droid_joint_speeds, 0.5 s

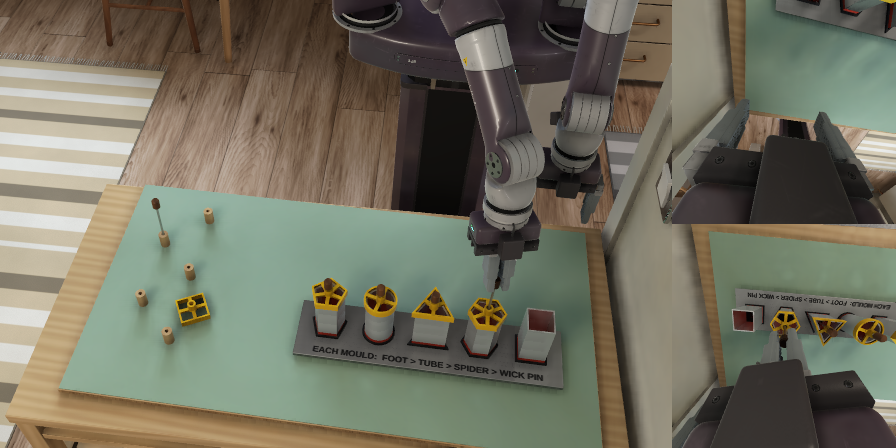R joints -30 50 18 63 -6 38 19, 550 76 1057, 20 4 -98, 26 -97 1, 12. L joints -3 5 57 94 0 23 2, 371 175 1037, 0 0 -100, 0 -100 0, 94. Torso joints 875. Base. Camera 1284 -67 2018, -64 -9 -76, -14 99 0

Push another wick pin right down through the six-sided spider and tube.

[0.00, 0.18, 0.04, -0.09, -0.02, -0.13, 0.03, 1.00, 0.00, 0.00, 0.00, 0.00, 0.00, 0.00, 0.00, 0.00, 0.000, 0.000, 0.000, 0.000]
